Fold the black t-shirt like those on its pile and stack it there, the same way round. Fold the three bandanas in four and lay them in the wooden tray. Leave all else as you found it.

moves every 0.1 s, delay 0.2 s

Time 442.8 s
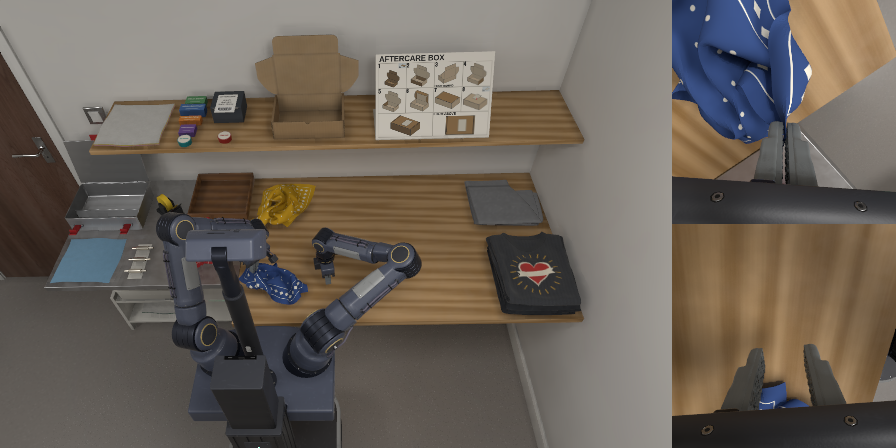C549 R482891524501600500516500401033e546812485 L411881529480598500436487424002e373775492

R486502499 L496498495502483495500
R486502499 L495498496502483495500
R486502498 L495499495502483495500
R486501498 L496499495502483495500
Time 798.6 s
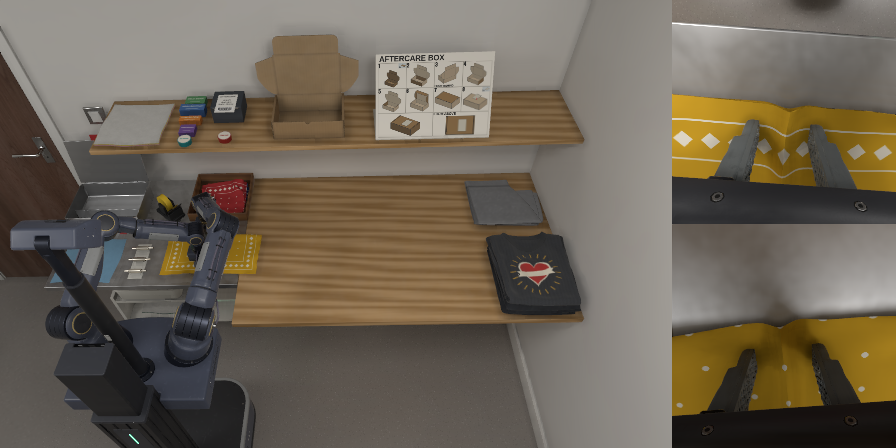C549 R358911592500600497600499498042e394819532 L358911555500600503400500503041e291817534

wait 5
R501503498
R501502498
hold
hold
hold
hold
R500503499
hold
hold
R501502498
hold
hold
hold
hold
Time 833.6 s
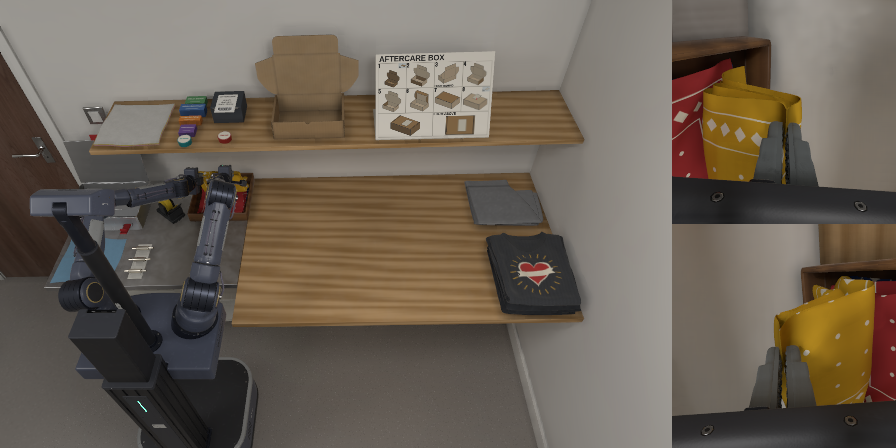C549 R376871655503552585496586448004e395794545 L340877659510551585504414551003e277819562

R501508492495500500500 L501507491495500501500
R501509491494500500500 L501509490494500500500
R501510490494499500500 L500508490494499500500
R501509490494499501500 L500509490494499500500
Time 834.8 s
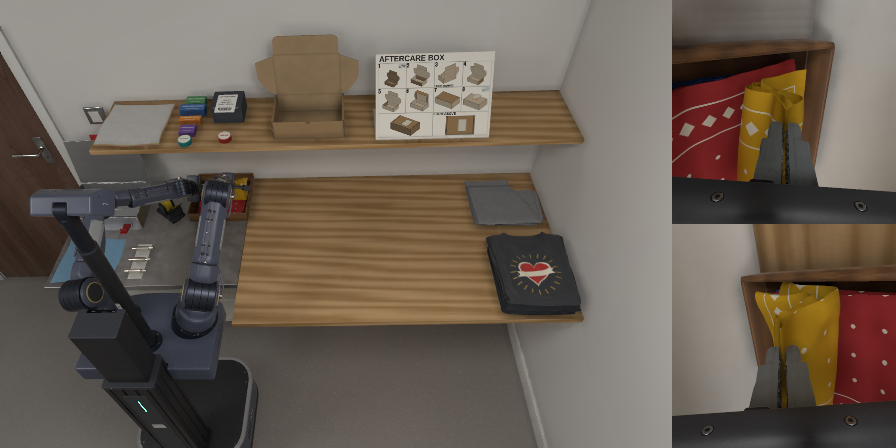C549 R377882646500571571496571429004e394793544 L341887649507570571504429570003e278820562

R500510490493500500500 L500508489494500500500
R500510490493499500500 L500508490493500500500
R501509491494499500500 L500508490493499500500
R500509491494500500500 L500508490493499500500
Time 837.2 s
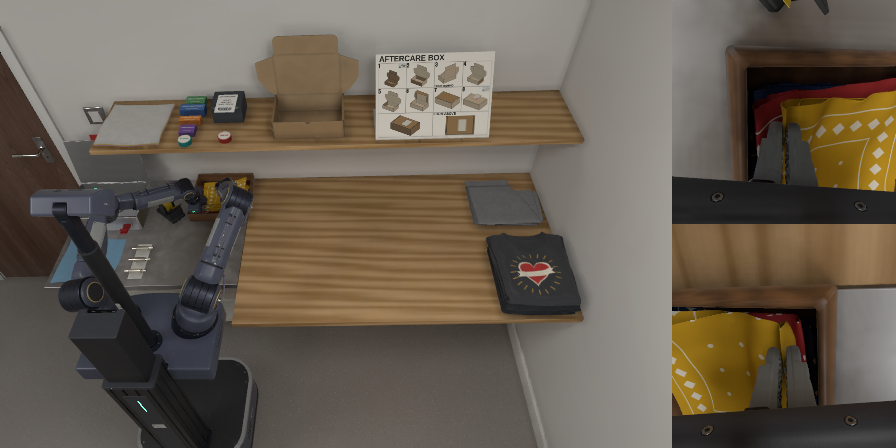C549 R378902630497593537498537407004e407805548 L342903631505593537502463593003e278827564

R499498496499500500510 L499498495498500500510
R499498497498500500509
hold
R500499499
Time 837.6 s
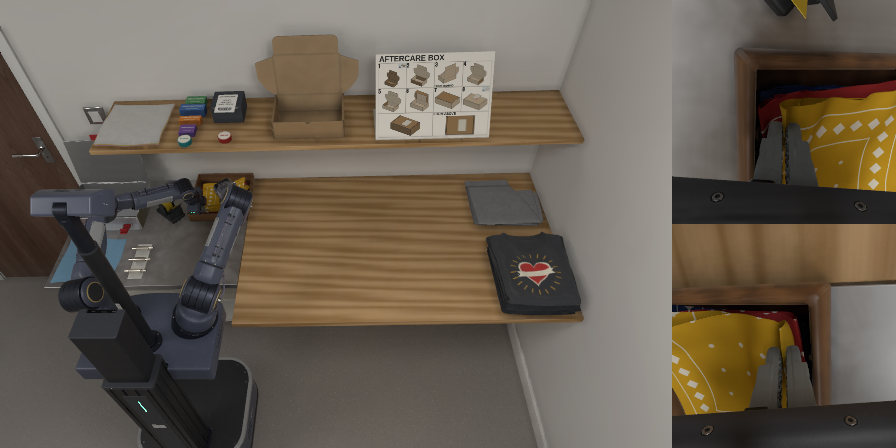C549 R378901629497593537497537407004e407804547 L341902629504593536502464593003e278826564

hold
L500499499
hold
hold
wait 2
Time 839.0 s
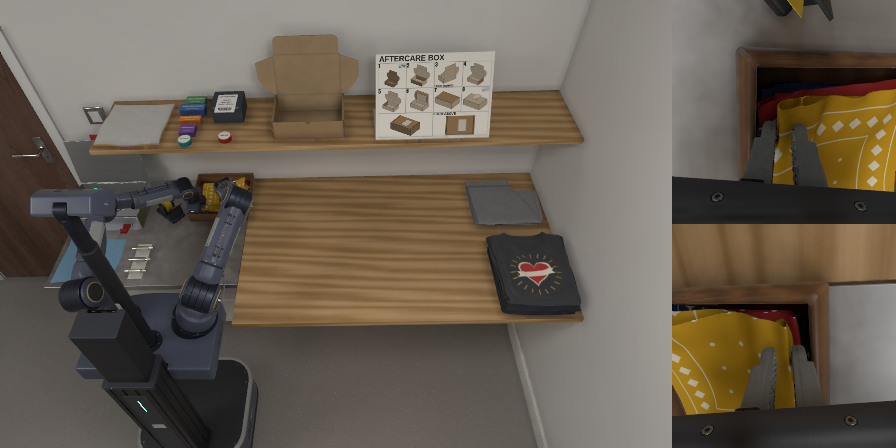C549 R378900628497593536497536407013e407803546 L341900629504593536502464593013e277825563

R499483491 L500482491
R500483491501500500503 L500483491501500500503
R500483490 L499483491
R499483489500500500504 L499483490500500500504e494492497
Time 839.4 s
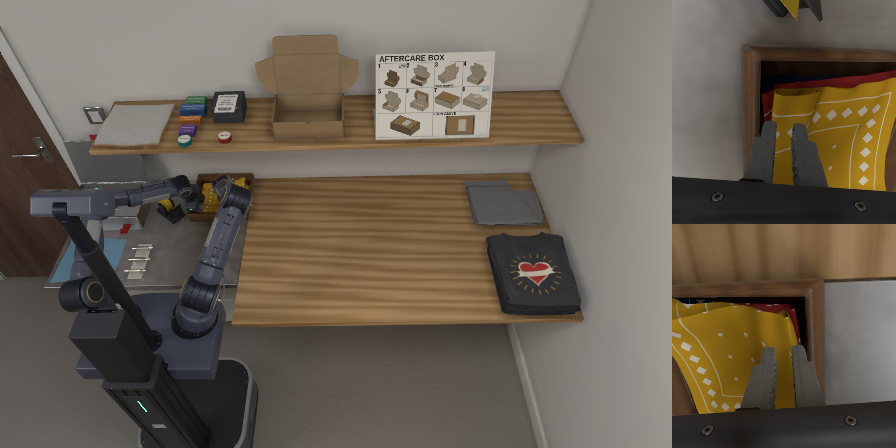C549 R378893625498593537498537407013e408798542 L341894626504593537502463593013e276819562

R500484490 L498484489e494493497
R501485491500500500503 L497484490e494491496
R503485490 L496485490501500500500e494490496
R504485490501500500500 L495484490501500500505e492490495
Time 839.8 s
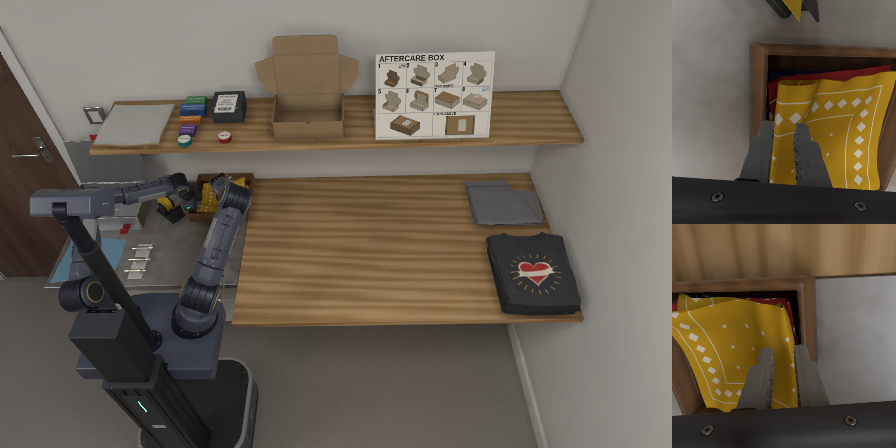C549 R378886622498592538498538407017e409792538 L341887623504593538502462593017e273815560

R505485490502500500500 L494485489501500500500
R506486490502500500505 L493485490501500500503
R508485490 L492486490502500500500
R509486490501500500503 L491487490
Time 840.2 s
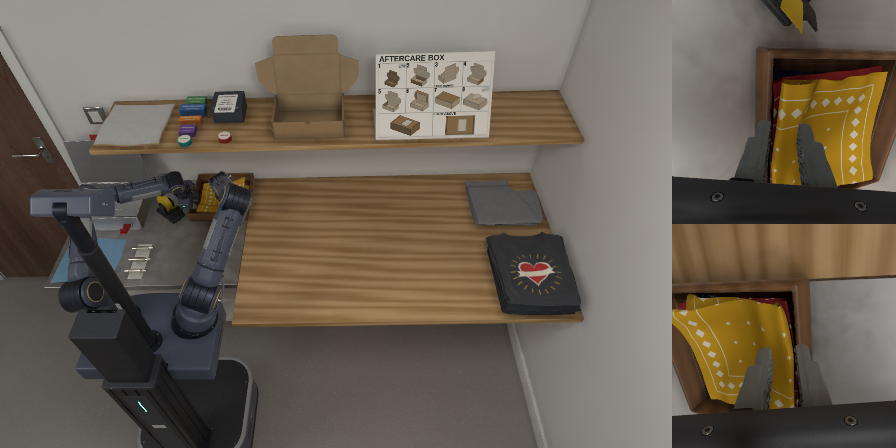C549 R380880618498592539498539408020e410788532 L339880619504592539502461592022e270810558

R510487490 L489486490501500500500
R510487490501500500500 L489486490501500500504
R510488491501500500500 L489488491501500500500
R509490492501500500500 L490491492501500500500
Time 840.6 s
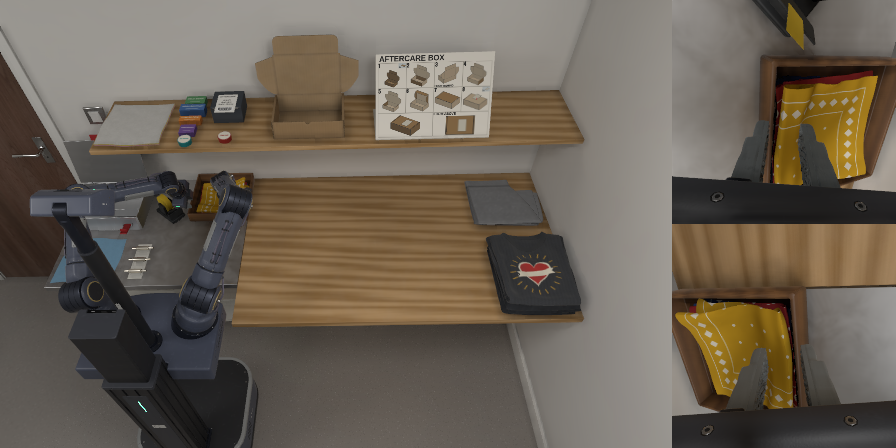C549 R384875614497591541498541409028e413784526 L335875615504591541502459591025e265805555

R507493494501500500500 L492493495
R504495496501500500503 L494495496
R502497498
hold
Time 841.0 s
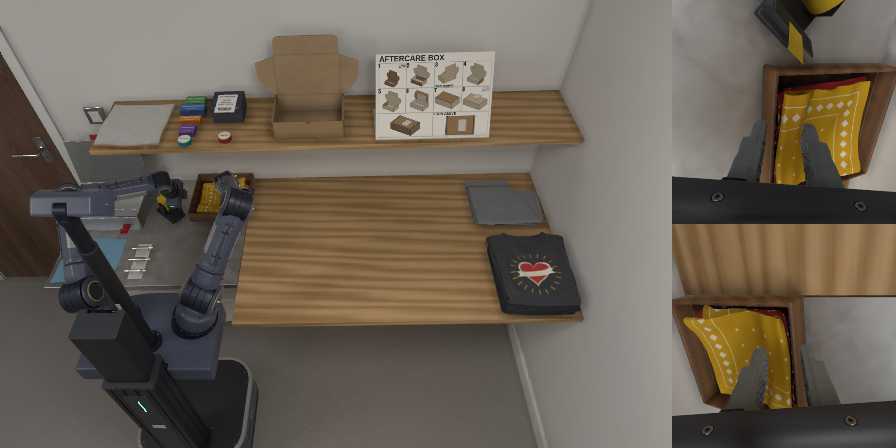C549 R388871611497591542498542409028e414781521 L331871612504591542502458591029e261801552

hold
hold
hold
hold
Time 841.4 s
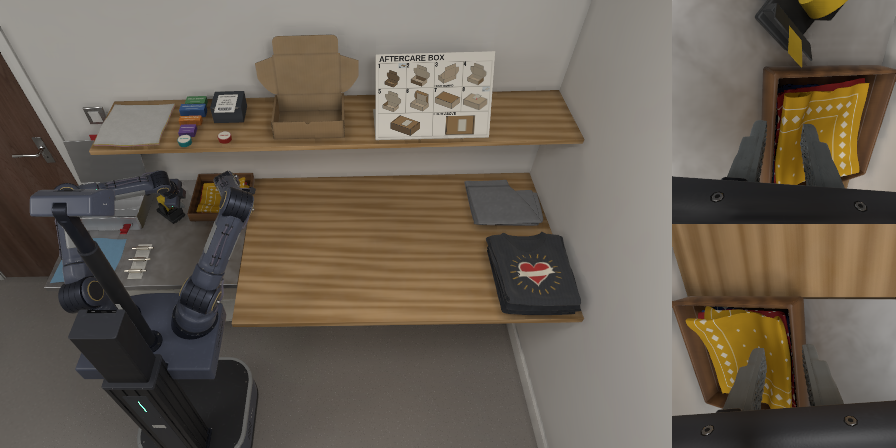C549 R388870610497590543498543410031e415781520 L331870612504591542502458591029e260800551

R502498496 L497497496501500500503
R505496493500500500507 L494495493501500500508
R508492488 L490492488
R510489485500500499514 L486490485500500500516e485493491
R513487481 L482488481
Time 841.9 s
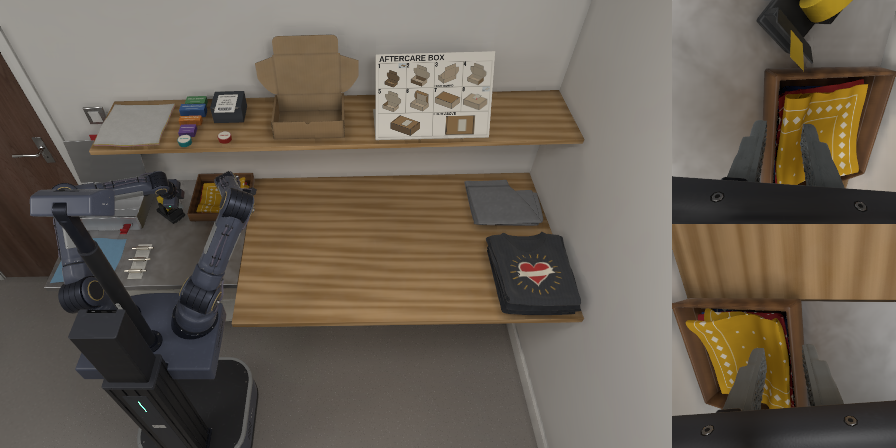C549 R390869609497590543498543410031e415780519 L329869610504590543502457590034e259799550

R515487479500500500521 L480487479500500500507
R517486477 L480485478
R517485477500500500507 L479485477500500500507
R517485477 L479485477
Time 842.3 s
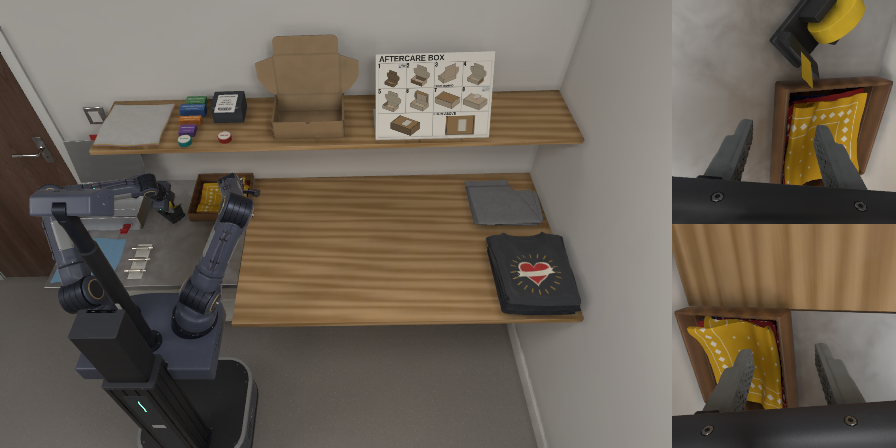C549 R395864601498590543498543410052e416776510 L321864602504590543502457590052e251794544

R516485478499500500507 L480486478499500500507
R517485478 L480485478
R517485477500500500507 L479485478500500500507e484488472
R517485477 L479485477e485488470
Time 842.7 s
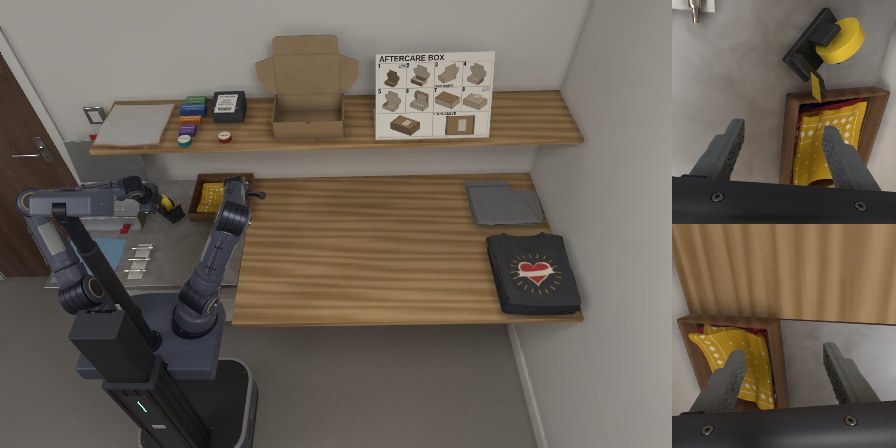C549 R403858591498591542498542409066e416771498 L313858593505590543502457590066e244787534

R517486478500500500505 L479486478500500500505e487487469
R514487481 L482488481e491488471
R512489484 L485490484
R509492487 L489492487
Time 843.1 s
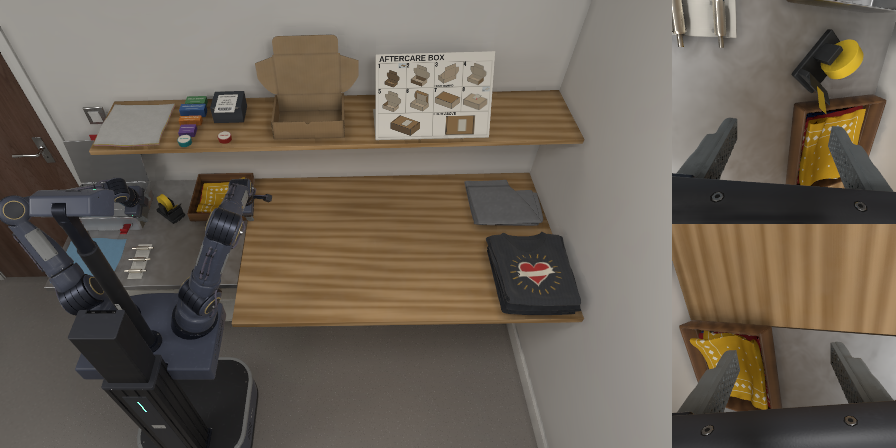C549 R410852582498590543498543410078e412767486 L304852584505590543502457590078e237781520

R506495491 L493494491
R504497495 L496497495
R501498498500500500503 L499499498500500500503
hold
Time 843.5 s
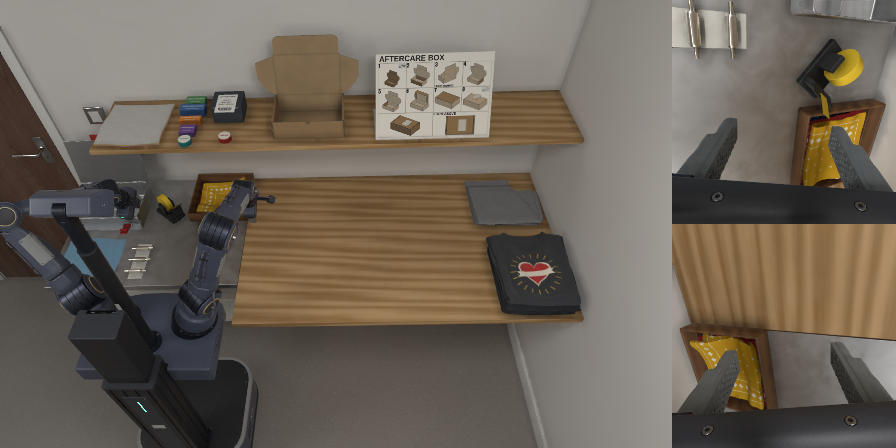C549 R413849577498591542498542409078e408766480 L299849580505590543502457590078e235777511

hold
hold
hold
hold
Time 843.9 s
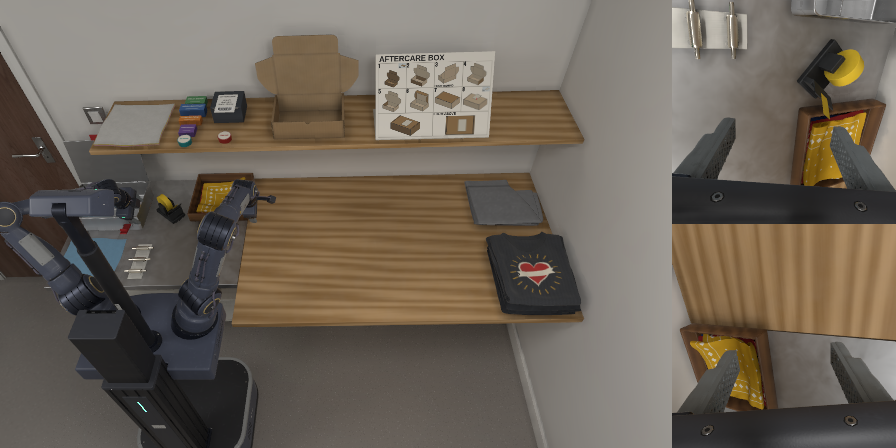C549 R413849577498591542498542409081e408766480 L300849580505590543502457590081e235777510

hold
hold
R500500499
hold
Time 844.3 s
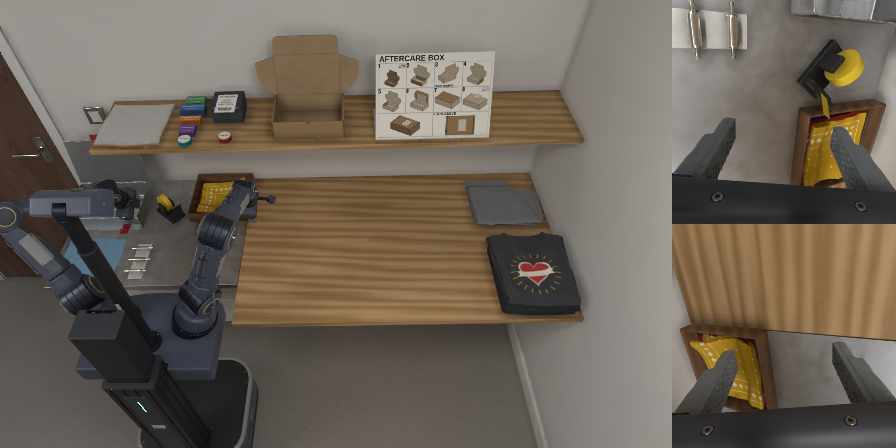C549 R413849577498591542498542409081e408766480 L300849580505590543502457590081e235777510

hold
hold
hold
hold
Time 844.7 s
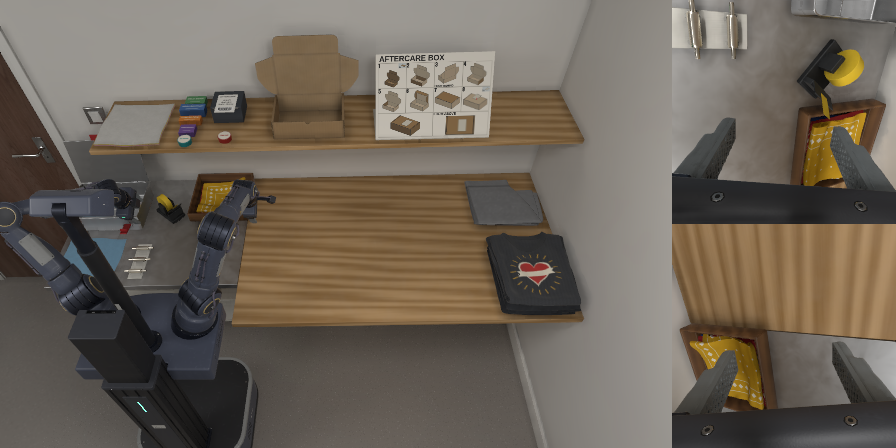C549 R413849577498591542498542409081e408766480 L300849580505590543502457590081e235777510

done
